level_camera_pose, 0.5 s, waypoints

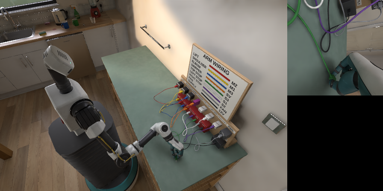R 153 1025 411, -10 81 -58, 99 0 -17, 0, tips 15 36 124, 16 58 125, 6 44 72, -10 40 63, -21 39 57. Base. Camera 1039, -5 72 69, 100 6 0
R538756353490581442599500483000t500500500i500500500m500500500r500500500l500500500 B500500500

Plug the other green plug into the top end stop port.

R538752353490581442599500483000t502513496i502487495m500500495r500500495l501501496
